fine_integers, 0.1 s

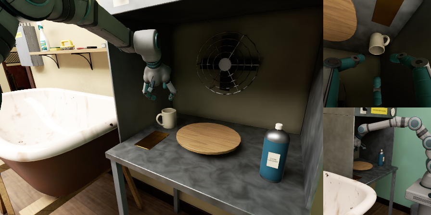R 766 181 217, 54 18 -82, 11 95 29, 75, tips 0 -47 179, 41 23 179, -41 24 178. Camera 69 -299 431, 77 55 -32, 56 -82 -5
76582,18094,21654,2568,25526,3332,7497,0,-4720,17861,4097,2344,17851,-4116,2359,17828

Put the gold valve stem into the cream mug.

done
